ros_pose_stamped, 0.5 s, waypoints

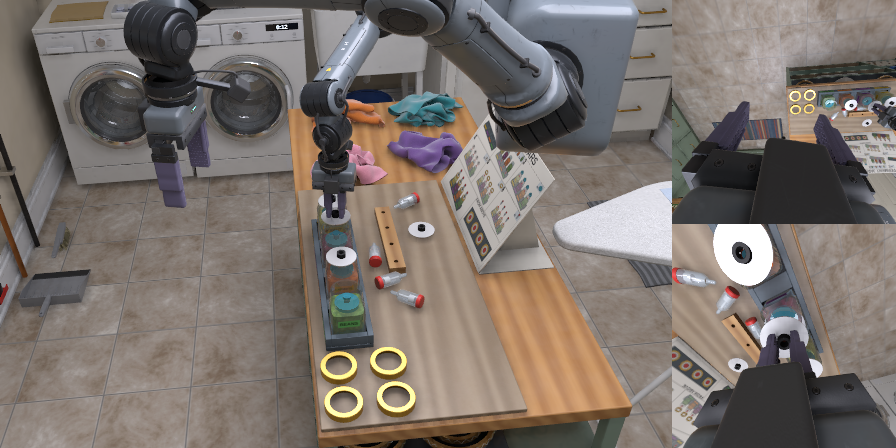R 417 -109 187, 0 -1 -100, 100 1 0, 19. L 527 419 606, 0 0 -100, 0 -100 0, 94. Base. Camera 173 1188 1121, 15 -79 -59, -99 -16 -3
right_pose: {position: {x: 0.4170, y: -0.1093, z: 0.1873}, orientation: {x: 0.705, y: 0.709, z: -0.003, w: 0.000}}
right_gripper: {position: 0.0190}
left_pose: {position: {x: 0.5271, y: 0.4187, z: 0.6063}, orientation: {x: -1.000, y: 0.000, z: 0.000, w: 0.001}}
left_gripper: {position: 0.0940}
base: {forward: 0.0000, left: 0.0000, turn_left: 0.000}

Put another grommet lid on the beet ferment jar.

right_pose: {position: {x: 0.4183, y: -0.1089, z: 0.1791}, orientation: {x: 0.705, y: 0.709, z: -0.001, w: 0.001}}
right_gripper: {position: 0.0002}
left_pose: {position: {x: 0.5268, y: 0.4187, z: 0.6065}, orientation: {x: -1.000, y: 0.000, z: 0.000, w: 0.000}}
base: {forward: -0.0001, left: 0.0001, turn_left: 0.000}
